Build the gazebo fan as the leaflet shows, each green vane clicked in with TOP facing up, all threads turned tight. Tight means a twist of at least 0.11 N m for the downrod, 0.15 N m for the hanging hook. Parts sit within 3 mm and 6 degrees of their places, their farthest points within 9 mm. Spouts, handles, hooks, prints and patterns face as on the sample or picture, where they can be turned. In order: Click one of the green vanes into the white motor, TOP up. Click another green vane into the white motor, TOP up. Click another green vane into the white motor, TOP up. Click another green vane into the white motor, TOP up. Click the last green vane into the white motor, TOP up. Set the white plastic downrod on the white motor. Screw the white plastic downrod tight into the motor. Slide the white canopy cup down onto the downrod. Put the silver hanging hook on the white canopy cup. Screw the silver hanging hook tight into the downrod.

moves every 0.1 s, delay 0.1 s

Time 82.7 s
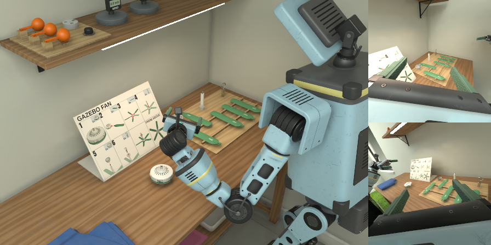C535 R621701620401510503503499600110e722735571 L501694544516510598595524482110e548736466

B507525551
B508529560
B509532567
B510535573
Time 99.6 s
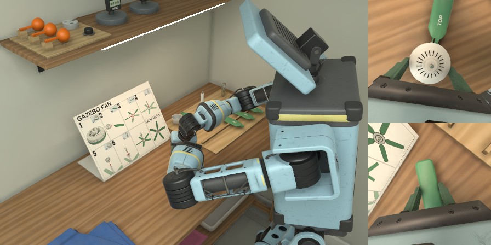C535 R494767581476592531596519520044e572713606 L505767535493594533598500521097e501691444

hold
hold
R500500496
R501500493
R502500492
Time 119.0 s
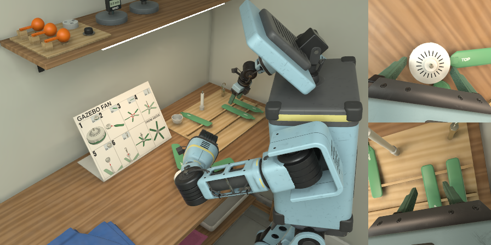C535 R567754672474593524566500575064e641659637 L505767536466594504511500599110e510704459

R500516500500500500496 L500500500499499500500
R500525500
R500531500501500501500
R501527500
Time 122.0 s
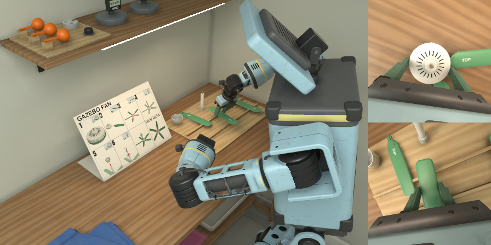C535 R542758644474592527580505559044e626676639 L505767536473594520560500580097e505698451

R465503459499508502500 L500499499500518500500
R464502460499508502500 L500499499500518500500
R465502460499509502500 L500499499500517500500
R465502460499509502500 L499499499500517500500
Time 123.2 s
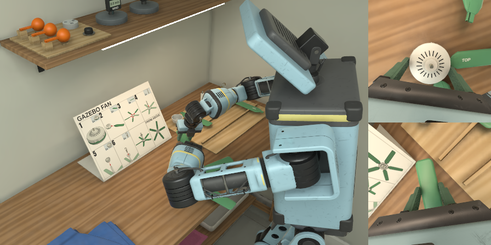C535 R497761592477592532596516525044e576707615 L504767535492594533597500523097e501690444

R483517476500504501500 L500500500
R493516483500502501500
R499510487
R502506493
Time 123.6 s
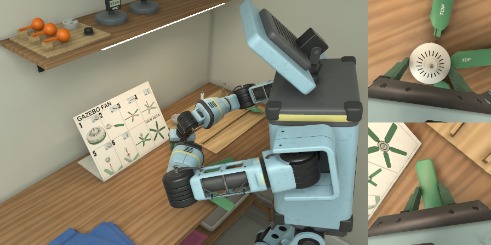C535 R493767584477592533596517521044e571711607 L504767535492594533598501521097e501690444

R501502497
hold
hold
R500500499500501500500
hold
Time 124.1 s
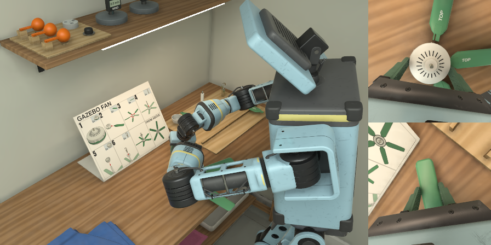C535 R493768583477592533596517521044e571711607 L504767535492594533598501521097e501690444

R501500498
hold
R501500498
R500499497
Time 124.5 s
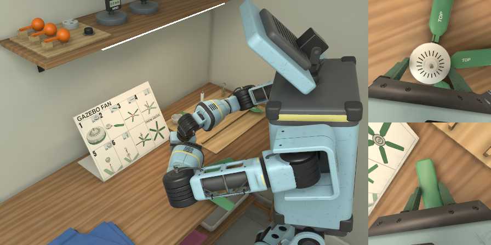C535 R494768582477592533596517520044e570712606 L504767535492594533598501521097e501690444

R501500495
R501500495
hold
hold
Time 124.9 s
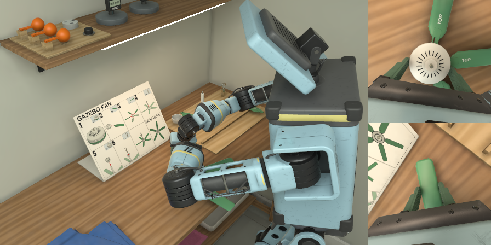C535 R494768581477592533596517520044e570712606 L504767535492594533598501521097e501690444

hold
R500500496
R501500492
R502500489
R503500487
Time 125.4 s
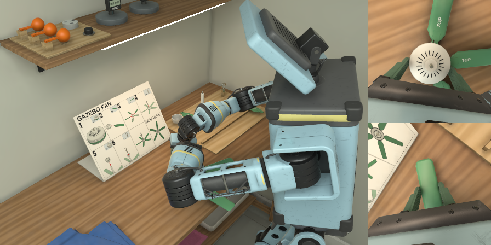C535 R494768578477592533596517520044e570713604 L504767535492594533598501521097e501690444

R503500486
R503500483
R502500484
R502500487
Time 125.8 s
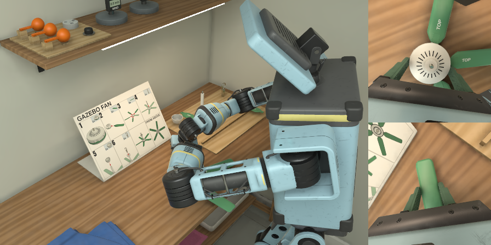C535 R495768576477591535597517520044e569713603 L504767533492595531598501521097e501690443

R500500494
R499500500
R498499505
R498499507
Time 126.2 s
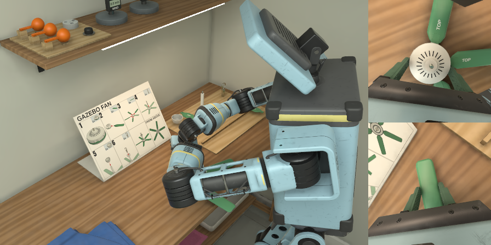C535 R495768577477591534596517520044e569713604 L504767534492594532598501521097e501690444

R499500506
hold
hold
R500500502500500501500
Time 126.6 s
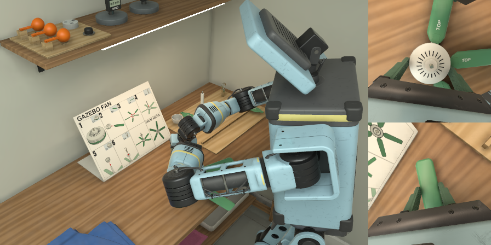C535 R494768578477592532596517520044e570713605 L504767535492594533598501521097e501690444

hold
hold
R500500501
R500500500500500500514 L501500498500500499513
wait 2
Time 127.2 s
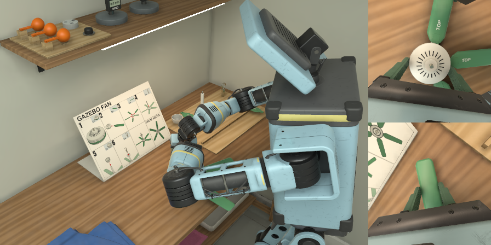C535 R494768578477592532596517520053e570713605 L504767535492594533598501521109e501690444

hold
R500499500 L500500500500499500500
R500491500e498494504 L500497500500497500500
R501482501 L500494500500493500500
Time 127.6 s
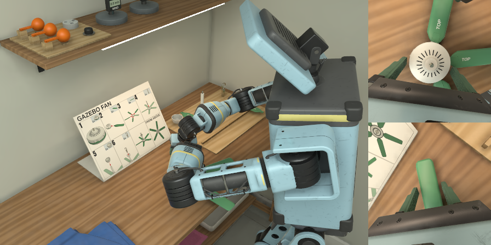C535 R494767578477592532596517520058e570712605 L504767535492594533597500522110e501690444

R507473509500498500500 L500493501500488500500
R515471519500497499500 L501495501500484500500
R524480532500495499500 L501496501500482500500
R531492540501494498500 L501498501500481500500
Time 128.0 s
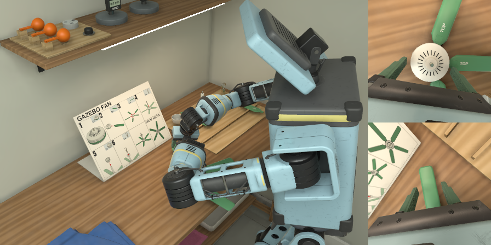C535 R499756584476592532596517524058e575707615 L504764535486594531591500541110e502692445

R534499543501493498500 L501500501500481500500e502504507
R534500543501493498503 L500499501500481500500
R534500544501493498500 L500499501500481500500
R535500544500493498500 L501500501500480500500
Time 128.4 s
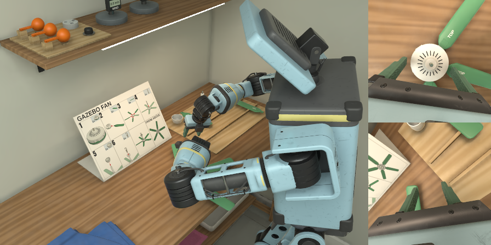C535 R513756602475592531593514534061e594700628 L505764535478594526576500565110e503694448

R535499544500493498500 L501501500499480500500
R535499543501493498500 L500500501499481500500
R534499543501492498500 L500500501500481500500
R534500544501493498500 L500501501500481500500
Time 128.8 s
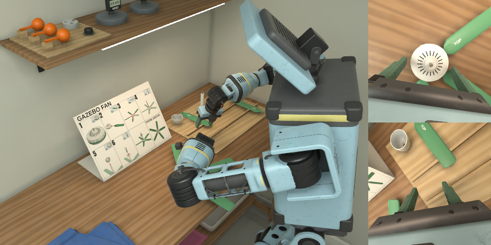C535 R528755621474592529589511544061e613689637 L505764536472594518554500584110e505697452

R535499544500493498500 L501501501500480500500
R535499543500493498503 L501501501500481501500
R534499544501493498500 L500503501500482501500
R534500543501493498500 L500506500500483500500
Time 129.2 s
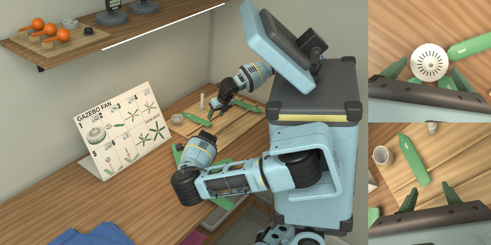C535 R543755640474593527584508554064e629675639 L505765536467594510528500596110e508701457

R535499543501493499500 L500507501500487500500
R535499544501493499500 L500506501499492500500
R535499544501493498500 L501503500499496500500
R534499543501493498500
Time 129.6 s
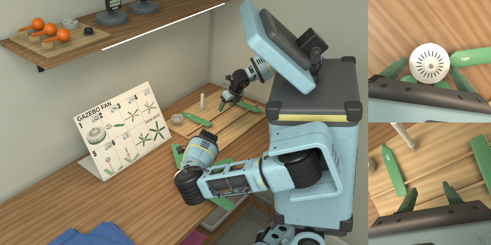C535 R557755659473593526578505563064e638662638 L505767536466594504511500599110e510703459

R534499543501493498500
R535499542501493498500e510490496
R533499540501493498500
R528499536501493499500
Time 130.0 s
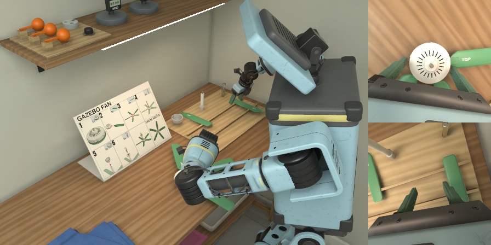C535 R572754677473593525571502570064e642657637 L505767536466594503511500599110e510703459

R522500528500495499500
R515499519500496499500
R507499509
R503500503
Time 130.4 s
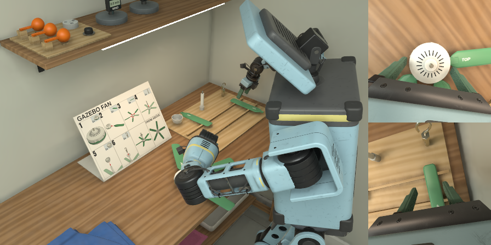C535 R580754688473593523566501575064e643657637 L505767536466594503511500599110e510703459

hold
hold
R499508500
R499517500501500500496 L500501500501499500500
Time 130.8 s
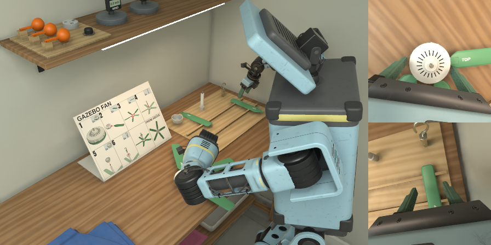C535 R580754688473593523566500575064e642657637 L505767536466594503511500599110e510703459

R500526500
R501530500 L500500500
R501526500
R500518500
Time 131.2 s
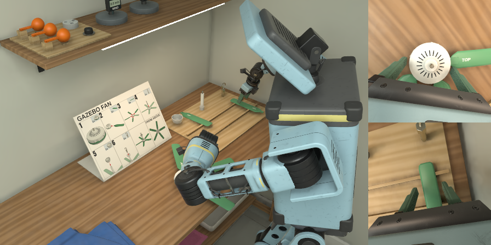C535 R580765688473593524566500575060e639664638 L505767536466594504510500600110e510703459

R500509499
R500503500
R500501500
hold
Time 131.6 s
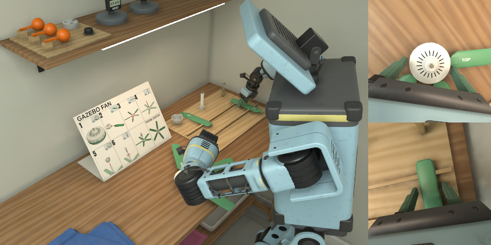C535 R580769688473593524566500575060e638666638 L505767536466594504510500600110e510703459

hold
R500500500500501500460 L500500500500500500460
R500500500500501500460 L500500500500500500460
R500500500500500500460 L500500500500500500460
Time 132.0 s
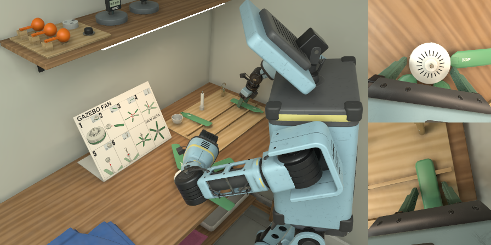C535 R580769689473593524567500575060e638666638 L505767536466594504510500600099e510703459

L500500500500500500490
R500500500500500500460 L500500500500500500490
R500500500500500500460 L500500500500500500490
R500500500500500500490
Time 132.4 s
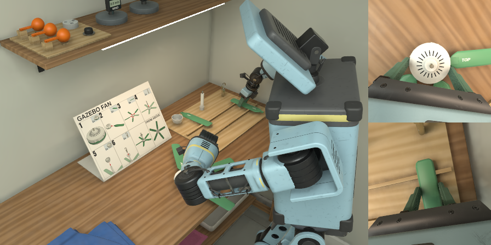C535 R580769689473593524566500575044e638666638 L505767536466594504510500600097e510703459

R500500500500500500490
R500500500500500500490
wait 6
R500491500 L500499500500503500500
R498481498 L500499500500506500500
R491473491500502501500 L500498499500510500500
R483473481500503501500 L500498499500514500500e493492493
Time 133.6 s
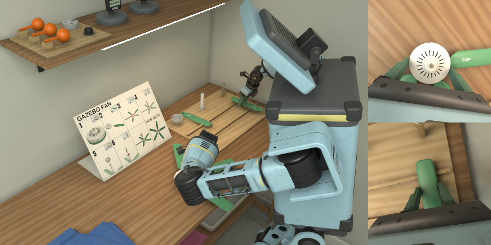C535 R580764688473593524567500575044e640661638 L505767536466594506516500599097e509703458

R473483470499505501500 L500499499500516500500
R466495461499507502500 L500499499500517500500
R462502458499508502500 L500499500500518500500
R462502458499508502500 L499499500500518500500
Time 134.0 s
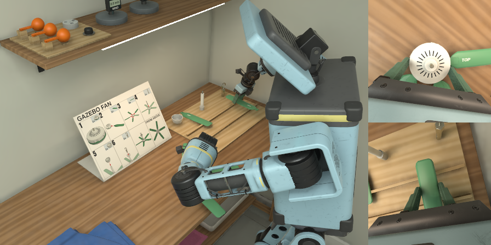C535 R568758674473593526573502569044e639661638 L505767536469594513539500592097e506700454

R462502457498508502500 L500499499500518500500
R463503457498508502500 L500499499501517500500
R463503458499508502500 L500499499501517500500
R462502458499507502500 L500499499500518500500
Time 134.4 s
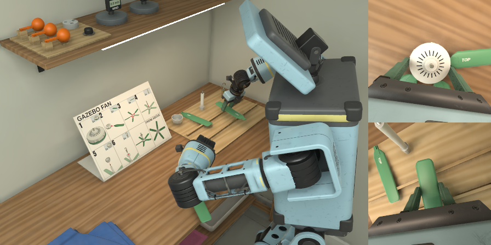C535 R552759655473593527580506560044e632671639 L505767535473594522562500578097e504697450

R462502457499507502500 L499499499500518500500
R463502457499508502500e467529498 L499499500500517499500
R463502458499508502500 L500499499500517499500
R462502458499507502500 L499499499500518500500e495489494
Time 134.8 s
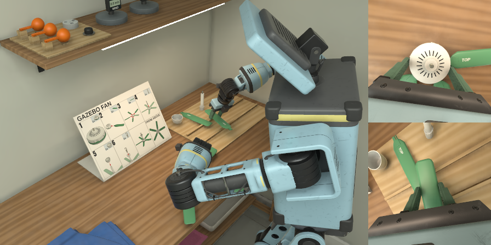C535 R536759637474592529586509550044e618684638 L505767535480594527581500559097e503694446

R463503457499507501500 L499499500501518500500
R463502457499507502500 L499499500500517500500
R463502457499507502500 L499500499500516500500
R463502458499508502500 L500500499500514500500
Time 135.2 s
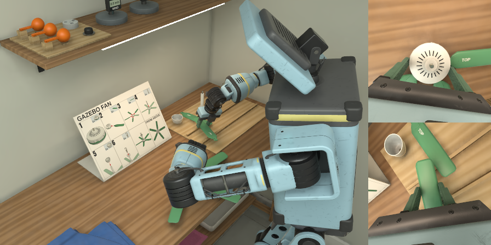C535 R520760619474592530591512540044e601697632 L504767535488594532593500536097e501691445

R463502457499508502500e454520476 L500501499500511500500
R463502457499507502500 L500500500500507500500
R463502458499507502500 L500500500
R465504460499507502500 L500500500500501500500
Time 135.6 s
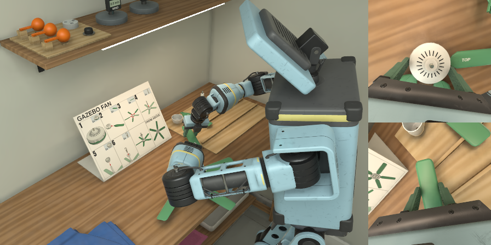C535 R504761600475592531594515529044e582705620 L504767535493594533598500522097e501690444

R471509466499506502500
R479516473500504501500
R491516480500502501500
R499512485
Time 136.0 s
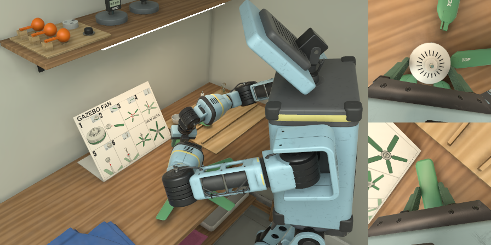C535 R493766587476592532596517521044e571710608 L504767535493594533598500521097e501690444

R502506492
hold
hold
hold
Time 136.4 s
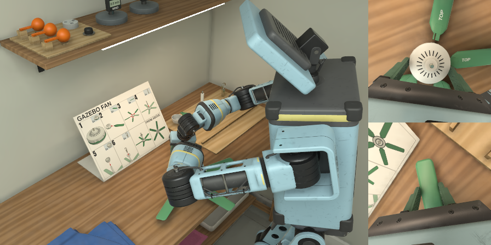C535 R493768584476592532596518521044e571711607 L504767535493594533598500522097e501690444

R500500499
R500501498
R500501498
R500500498
R500500498
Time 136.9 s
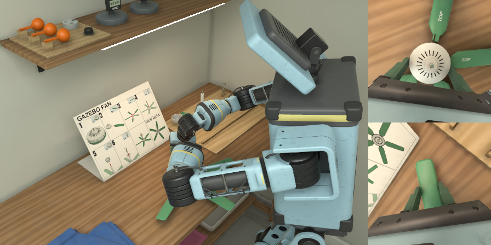C535 R493769583476592532596518521044e571712607 L504767535493594533598500522097e501690444

R500500497
R501500496
R501499495
R501500496
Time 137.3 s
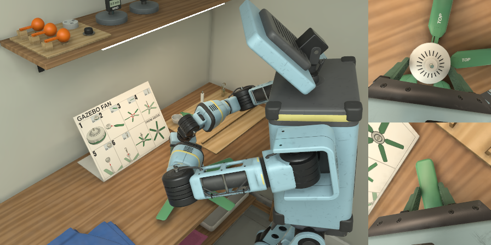C535 R493769582476591532596518521044e571712606 L504767535493594533598500522097e501690444

hold
hold
R500500500
R499500503
R499500507
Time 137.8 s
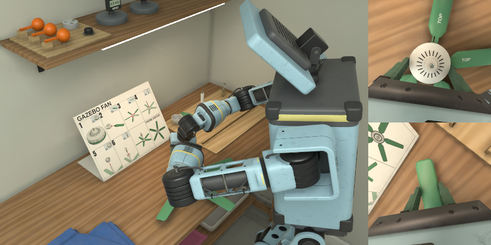C535 R493769582476592532596518521044e571712606 L504767534493594533598500522097e501690444

R498499508
R499500505
R500500500
hold
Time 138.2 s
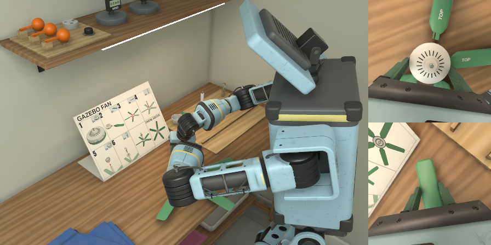C535 R493769584476592532596518521044e571711607 L504767535493594533598500522097e501690444

R500500498
R500500498
hold
hold
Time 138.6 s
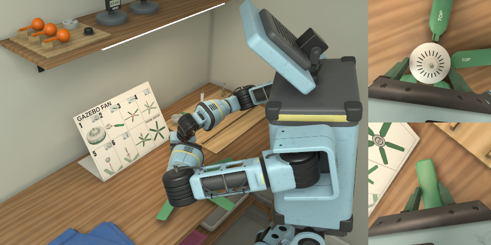C535 R493769583476592532596518521044e571712607 L504767535493594533598500522097e501690444

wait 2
R501500498499500499500
R501499497
R501499497500500500500
R501500496
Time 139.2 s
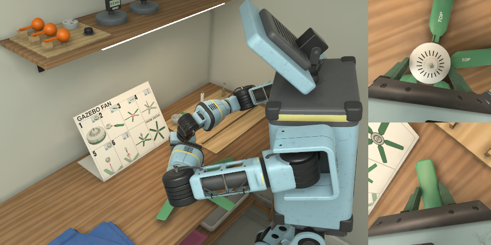C535 R493768582476592531596518521044e571712607 L504767535493594533598500522097e501690444

R501501495
hold
hold
hold
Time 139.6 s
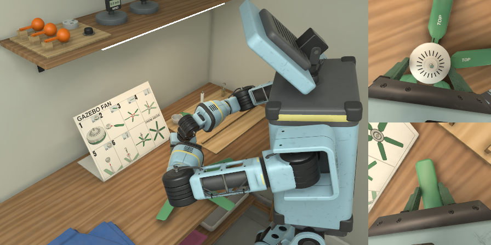C535 R494769581476592532596518521044e570712606 L504767535493594533598500522097e501690444

R501500496
R502500492
R503500489
R503500488
R502500486
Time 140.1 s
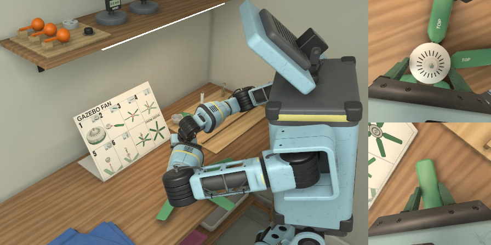C535 R494768578476592532596518521044e570713605 L504767534493594533598500522097e501690444

R502500483 L500500502501500500500
R502501484
R502501487
R501500494
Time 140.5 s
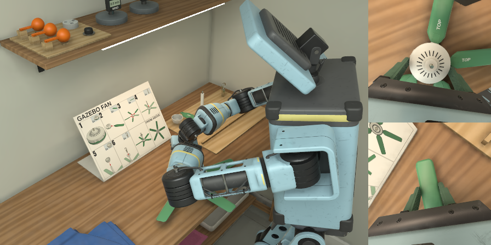C535 R495768576476591534596518520044e569713603 L505767533493595532598500521097e501689443

R499500500
R498500505
R498500507
R499500506
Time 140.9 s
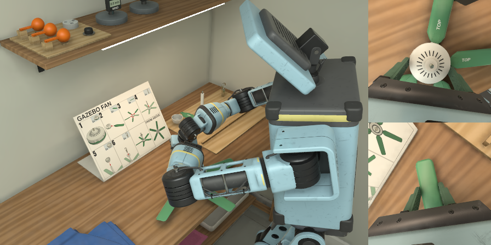C535 R494769578476592532596518521044e570713605 L504767534493594533598500522097e501690444

hold
hold
hold
R500500501
R500500500500500500514 L500500498500500500513
